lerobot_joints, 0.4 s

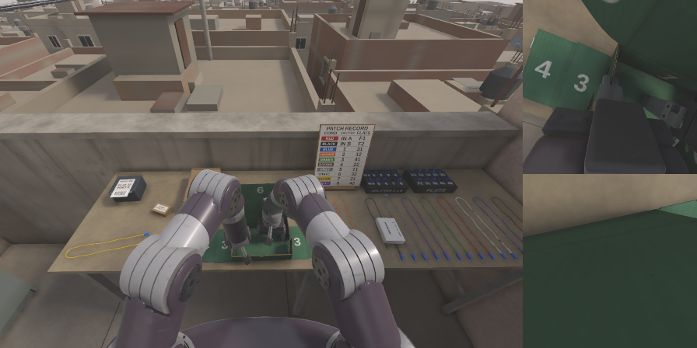R joints -19 55 25 72 0 28 17, 487 -45 15, 1 0 -100, 3 -100 0, 82. L joints -21 44 31 99 41 -28 -5, 485 94 44, 52 12 -85, 25 -97 2, 3. Torso joints 773. Base. Camera 20 -1 834, 72 -1 -69, -1 -100 0
{"right_j1.pos": -18.7, "right_j2.pos": 55.0, "right_j3.pos": 25.2, "right_j4.pos": 71.8, "right_j5.pos": -0.3, "right_j6.pos": 27.6, "right_j7.pos": 17.4, "right_grip.pos": 87, "left_j1.pos": -21.3, "left_j2.pos": 43.7, "left_j3.pos": 31.3, "left_j4.pos": 99.3, "left_j5.pos": 40.6, "left_j6.pos": -27.5, "left_j7.pos": -5.3, "left_grip.pos": 3, "t1.pos": 773.3, "forward.pos": 0.0, "left.pos": 0.0, "turn_left.pos": 0.0}

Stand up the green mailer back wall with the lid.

{"right_j1.pos": -18.6, "right_j2.pos": 55.5, "right_j3.pos": 25.6, "right_j4.pos": 71.7, "right_j5.pos": -0.9, "right_j6.pos": 26.8, "right_j7.pos": 18.6, "right_grip.pos": 53, "left_j1.pos": -20.7, "left_j2.pos": 44.6, "left_j3.pos": 31.9, "left_j4.pos": 98.1, "left_j5.pos": 38.8, "left_j6.pos": -26.7, "left_j7.pos": -3.6, "left_grip.pos": 0, "t1.pos": 772.1, "forward.pos": 0.1, "left.pos": 0.1, "turn_left.pos": 0.0}
